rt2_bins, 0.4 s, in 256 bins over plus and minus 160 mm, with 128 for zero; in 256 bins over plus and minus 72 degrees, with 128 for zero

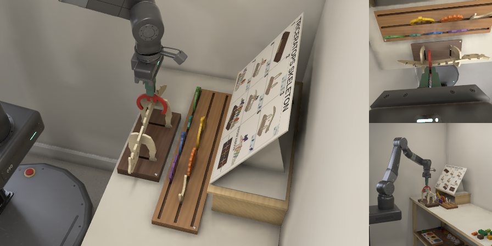R 523 184 205, -1 0 -100, 7 -100 0, 5. Camera 880 -601 1072, -20 62 -76, 95 32 0

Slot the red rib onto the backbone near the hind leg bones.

0 127 128 118 128 128 128 254
